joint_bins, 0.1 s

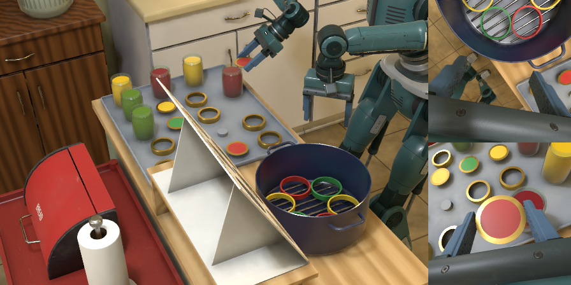R joints 89 39 -98 123 35 -91 -81, 509 -149 146, 75 -17 -63, -21 -98 1, 64. L joints 125 46 -124 78 -66 88 -110, 525 330 233, 1 0 -100, 71 -71 0, 87. Torso joints 428. Base. Camera 1271 1411 1141, -31 -74 -60, -91 41 -5

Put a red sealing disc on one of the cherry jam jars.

125 135 125 135 122 127 132 134 128 128 128 128 128 128 128 202 128 128 128 128
